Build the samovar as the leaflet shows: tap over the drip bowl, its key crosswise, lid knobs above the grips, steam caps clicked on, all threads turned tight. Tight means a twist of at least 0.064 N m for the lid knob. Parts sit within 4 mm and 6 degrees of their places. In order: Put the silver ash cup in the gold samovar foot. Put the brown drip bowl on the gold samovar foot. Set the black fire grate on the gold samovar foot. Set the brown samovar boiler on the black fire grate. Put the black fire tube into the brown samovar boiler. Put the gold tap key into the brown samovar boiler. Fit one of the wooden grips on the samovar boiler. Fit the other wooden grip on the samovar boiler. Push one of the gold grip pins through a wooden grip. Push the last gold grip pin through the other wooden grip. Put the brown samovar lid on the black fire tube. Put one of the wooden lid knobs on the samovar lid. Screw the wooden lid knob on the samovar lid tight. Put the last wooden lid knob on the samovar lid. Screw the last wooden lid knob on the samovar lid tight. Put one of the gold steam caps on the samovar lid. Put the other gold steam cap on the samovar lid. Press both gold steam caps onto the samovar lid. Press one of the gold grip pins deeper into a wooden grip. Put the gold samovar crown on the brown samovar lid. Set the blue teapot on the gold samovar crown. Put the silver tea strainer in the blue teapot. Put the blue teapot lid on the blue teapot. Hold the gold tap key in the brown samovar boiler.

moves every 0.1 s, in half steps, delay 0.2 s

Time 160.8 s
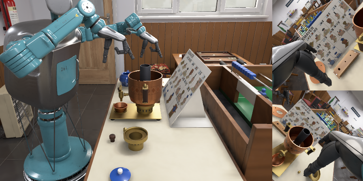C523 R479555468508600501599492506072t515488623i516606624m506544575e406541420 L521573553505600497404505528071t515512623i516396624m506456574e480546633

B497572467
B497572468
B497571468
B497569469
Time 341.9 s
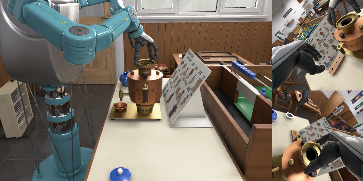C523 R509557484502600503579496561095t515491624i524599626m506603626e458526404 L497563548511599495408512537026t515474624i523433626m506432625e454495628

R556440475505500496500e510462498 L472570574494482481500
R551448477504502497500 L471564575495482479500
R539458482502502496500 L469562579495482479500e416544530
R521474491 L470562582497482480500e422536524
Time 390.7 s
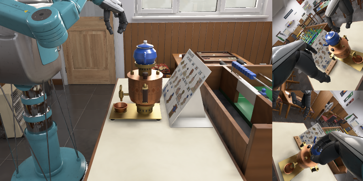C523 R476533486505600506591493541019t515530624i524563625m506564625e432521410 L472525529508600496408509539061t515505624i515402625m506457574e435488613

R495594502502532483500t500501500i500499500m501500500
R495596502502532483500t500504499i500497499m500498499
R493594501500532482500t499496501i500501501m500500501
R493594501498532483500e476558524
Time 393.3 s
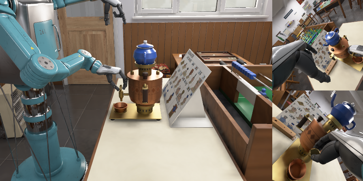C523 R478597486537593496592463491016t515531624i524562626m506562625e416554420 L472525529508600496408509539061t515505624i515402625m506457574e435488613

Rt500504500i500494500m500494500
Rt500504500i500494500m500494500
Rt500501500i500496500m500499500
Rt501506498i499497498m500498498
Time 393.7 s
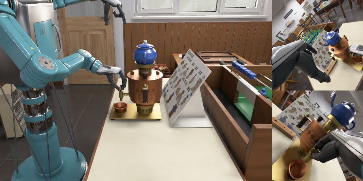C523 R478596486537593496592463491005t515536625i524556626m506555626e416554420 L472525529508600496408509539061t515505624i515402625m506457574e435488613

Rt501513495i498494497m500495496
Rt502516494i498494497m499493496
hold
Rt502515495i498492497m499492497
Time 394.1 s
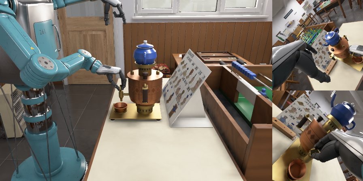C523 R478597486537593496592463491002t515537624i524554625m507555625e416554420 L472525529508600496408509539061t515505624i515402625m506457574e435488613

hold
Rm500492496
hold
hold
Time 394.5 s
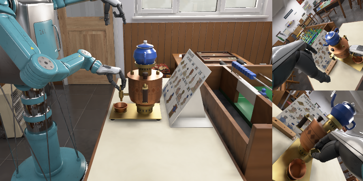C523 R478597486537593496592463491002t515537624i523554625m506554625e416554420 L472525529508600496408509539061t515505624i515402625m506457574e435488613

hold
hold
hold
R502500501
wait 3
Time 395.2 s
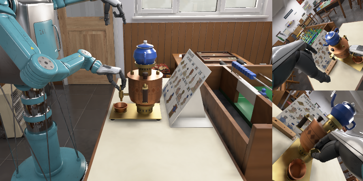C523 R479597486537593496592463491002t515537624i523554625m507554625e416554420 L472525529508600496408509539061t515505624i515402625m506457574e435488613

R501500498501496498500
R501500498501490498500e502488483
R499500497500488500500
R500500496500488500500
hold
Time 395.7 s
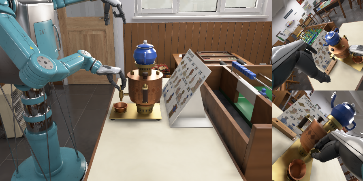C523 R479596486538593498593462495002t515537624i523554625m507554625e416552417 L472525529508600496408509539061t515505624i515402625m506457574e434488613

hold
hold
R500500500t501508498i499496499m499496499
R498500499t500501500i500499500m500499500
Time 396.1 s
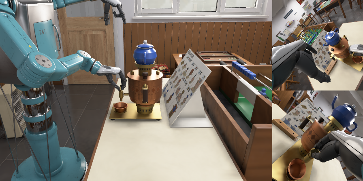C523 R478596486537593500593463499002t515537624i523554625m507554625e416551416 L472525529508600496408509539061t515505624i515402625m506457574e435488613

R496500500t500499500i500501500m500501500
Rt500499499i500502499m500502499
Rt500498499i500502499m500502499
Rt500497500i500503500m500503500
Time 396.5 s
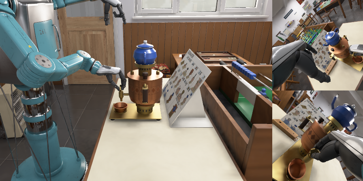C523 R478596486538593500593462498005t515536625i524555626m507555626e416551416 L472525529508600496408509539061t515505624i515402625m506457574e435488613

Rt500495500i500506500m500506500
Rt500497500
Rt500501500i500501500m500501500
R502500501t500505500i500496500m500495500
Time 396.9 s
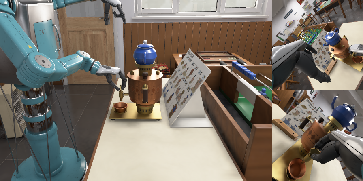C523 R478596485538593500593462498013t515532624i524560625m507560625e416552416 L472525529508600496408509539061t515505624i515402625m506457574e435488613

R504500500
Rt500504500i500495500m500495500
Rt500504500i500495500m500495500
Rt500499500i500495500m500494500
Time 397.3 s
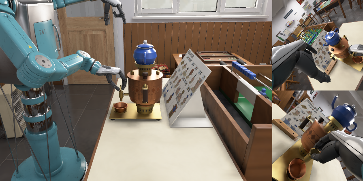C523 R478597486538593500593462498006t515536624i524557625m507556625e416551416 L472525529508600496408509539061t515505624i515402625m506457574e435488613

Rt500501500i500499500m500499499
R501500498t501507498i499498499m499497498
Rt501514496i499496498m499496497
R502500496t502517494i498493497m499493496
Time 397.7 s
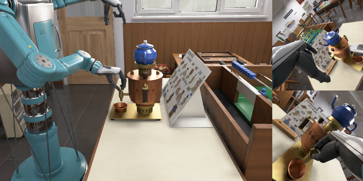C523 R478596485538593500593462498004t515535624i524555626m507554626e416551416 L472525529508600496408509539061t515505624i515402625m506457574e435488613

R500500496t501515494
Rt501515494i498493497m499492496
Rt501515495i499492497
hold
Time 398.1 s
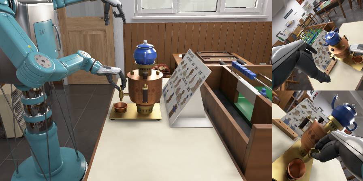C523 R478597485537593500593463499002t515538624i523554625m506554625e416551416 L472525529508600496408509539061t515505624i515402625m506457574e434488613

hold
hold
R502500496
R501500494
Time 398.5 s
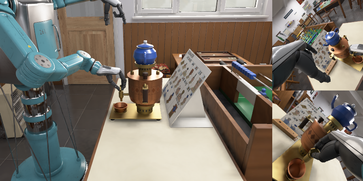C523 R478597485537593500593463499002t515537624i524554625m506554625e416551416 L472525529508600496408509539061t515505624i515402625m506457574e435488613

hold
hold
hold
hold
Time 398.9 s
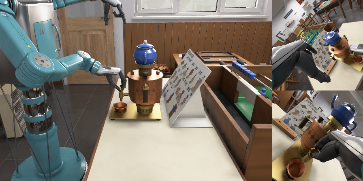C523 R478597484537593500593463498002t515537624i524554625m506554625e415551415 L472525529508600496408509539061t515505624i515402625m506457574e435488613

hold
R501500503
R502500505
hold
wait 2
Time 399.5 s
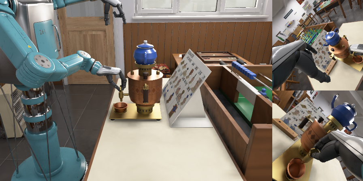C523 R479597485537593499593463498002t515537624i524554625m506554625e416551416 L472525529508600496408509539061t515505624i515402625m506457574e435488613

R499498502t500508498i499496499m500496499
R497498501t501500500i500499500m500499500
R496500500t500499500i500501500m500501500
R496498500t500499500i500502500m500502500
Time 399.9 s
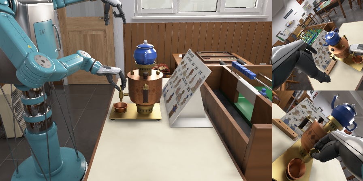C523 R478596485538593500593462498003t515536624i524554626m506555626e416551416 L472525529508600496408509539061t515505624i515402625m506457574e435488613

R490478502t500499499i500503499m500503499
R485454499t500498499i500503499m500503499
R475440487t500497500i500504500m500504500e505480478
R470442471i500504500m500504500e499474463
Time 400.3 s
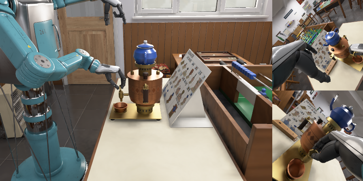C523 R476592485538593500593462498008t515535624i525558625m506558625e416551415 L472525529508600496408509539061t515505624i515402625m506457574e435488613

R474476443e476474442
R479512416i499501500m500501500e453474426
R476522404e443468420
R475512407e441460423
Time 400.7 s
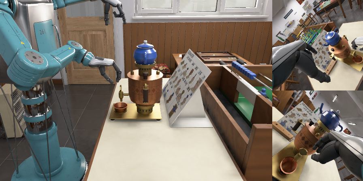C523 R470587471538593500593462498014t515532624i524561625m506562625e411545403 L472525529508600496408509539061t515505624i515402625m506457574e434488613

R476502422
R480500440
R489500465
hold
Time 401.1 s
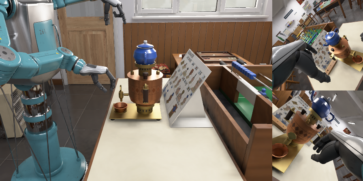C523 R465587456538593500593462499014t515532624i524561625m506562626e400537390 L472525529508600496408509539061t515505624i515402625m506457574e434488613

hold
hold
hold
hold
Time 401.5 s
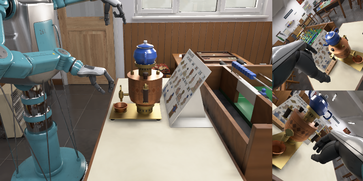C523 R465587456538593500593462498014t515532624i524561625m506562626e399536389 L472525529508600496408509539061t515505624i515402625m506457574e434488613

hold
hold
hold
hold
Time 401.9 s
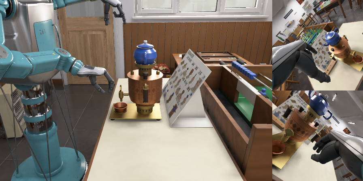C523 R465587456538593500593462498014t515532624i524561625m506562626e399537389 L472525529508600496408509539061t515505624i515402625m506457574e435488613

hold
hold
hold
hold
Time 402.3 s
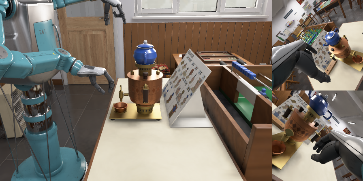C523 R465587456538593500593462498014t515532624i524561625m506562626e399537389 L472525529508600496408509539061t515505624i515402625m506457574e435488613

done
